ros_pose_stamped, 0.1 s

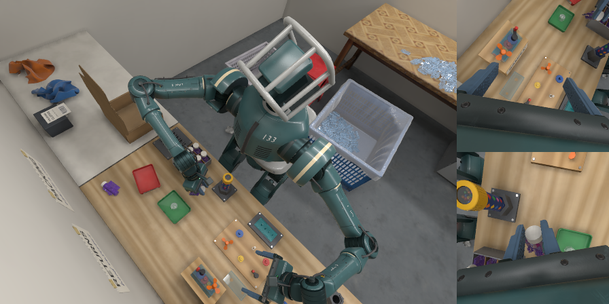R 329 -27 152, -15 34 -93, 91 41 0, 26. L 423 317 248, 23 -63 -74, -94 -35 0, 110. Base. Camera 576 217 1098, -41 -28 -87, -71 70 11
right_pose: {position: {x: 0.3291, y: -0.0273, z: 0.1516}, orientation: {x: -0.534, y: -0.824, z: -0.105, w: 0.160}}
right_gripper: {position: 0.0262}
left_pose: {position: {x: 0.4227, y: 0.3166, z: 0.2484}, orientation: {x: 0.768, y: -0.531, z: 0.294, w: 0.204}}
left_gripper: {position: 0.1100}
base: {forward: 0.0000, left: 0.0000, turn_left: 0.000}

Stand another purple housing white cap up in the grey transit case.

right_pose: {position: {x: 0.3267, y: -0.0483, z: 0.1563}, orientation: {x: -0.461, y: -0.860, z: -0.104, w: 0.192}}
right_gripper: {position: 0.0005}
left_pose: {position: {x: 0.4227, y: 0.3165, z: 0.2485}, orientation: {x: 0.769, y: -0.531, z: 0.293, w: 0.204}}
